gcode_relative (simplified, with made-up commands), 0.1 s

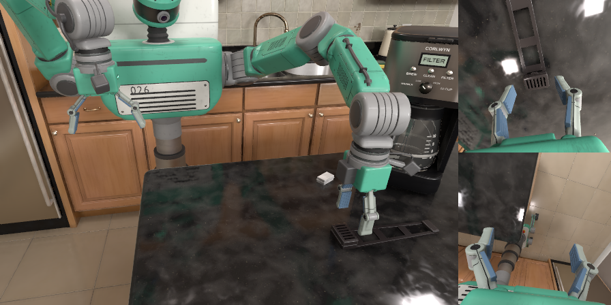R 460 -116 203, 0 0 -100, 0 -100 0, 116. L 670 351 62, 0 0 -100, 100 -3 0, 69. Base. Camera 1084 8 460, -86 19 -47, 21 98 0

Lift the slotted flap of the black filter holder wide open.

T1 G91 G1 X2.1 Y2.3 Z-1.3 A0.8 B0.0 C0.0 S76.0
T2 G91 G1 X-0.1 Y-0.4 Z-10.0 A0.0 B0.0 C-0.3 S69.3
